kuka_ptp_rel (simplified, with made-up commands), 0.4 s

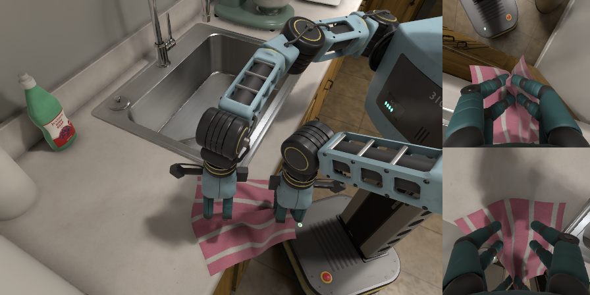R joints 102 -8 -104 40 -73 88 -27, 577 31 222, 6 -1 -100, -28 -96 -1, 46, tips 19 -31 131, 19 31 131, -19 31 131, -19 -31 131. L joints 130 23 -129 106 -56 64 131, 434 83 200, -1 -1 -100, 37 93 -1, 0, tips 18 -1 128, 19 -17 129, -19 -7 129, -19 7 129. Torso joints 638. Camera 652 325 775, -18 -61 -77, -96 29 0

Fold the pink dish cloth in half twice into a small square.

R: PTP_REL {A1 -0.46, A2 -1.91, A3 0.09, A4 -2.77, A5 -0.24, A6 0.03, A7 -1.43}
R: GRIP(45.5)
